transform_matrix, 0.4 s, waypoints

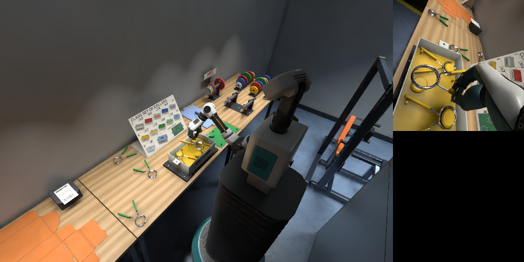R 490 -129 161, 1 3 -100, 36 93 3, 4, tips 15 38 125, 23 57 125, 7 56 126, -10 42 56, -22 42 51. Base. Camera -119 689 1099, 44 -61 -65, -78 -62 5
matrix: -0.933 0.359 0.012 0.490 0.359 0.933 0.029 -0.129 -0.001 0.032 -0.999 0.161; gripper: 0.004; thumb: 0.015 0.038 0.125; index: 0.023 0.057 0.125; middle: 0.007 0.056 0.126; ring: -0.010 0.042 0.056; little: -0.022 0.042 0.051
base: 0.000 0.000 0.000

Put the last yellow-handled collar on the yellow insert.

matrix: -0.946 0.324 0.009 0.493 0.324 0.946 0.030 -0.121 0.001 0.032 -1.000 0.135; gripper: 0.000; thumb: 0.017 0.059 0.116; index: 0.022 0.047 0.121; middle: 0.005 0.045 0.120; little: -0.021 0.042 0.051
